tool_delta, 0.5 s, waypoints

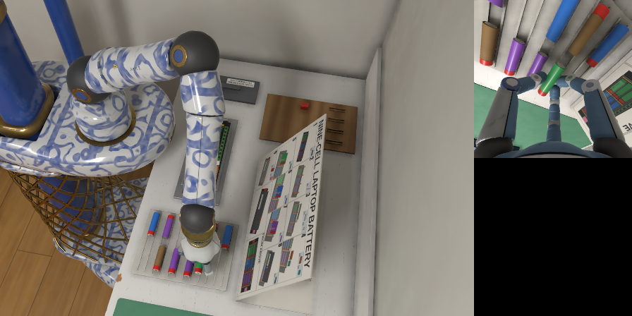R -65 1168 430, 0 100 -1, 98 0 -18, 14, tips 0 -20 147, 9 9 143, -9 9 143. Base. Camera 1213, 2 85 53, 100 -2 0

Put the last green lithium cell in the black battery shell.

R501498499500500500486t500511496i496494497m504494497 B452525500
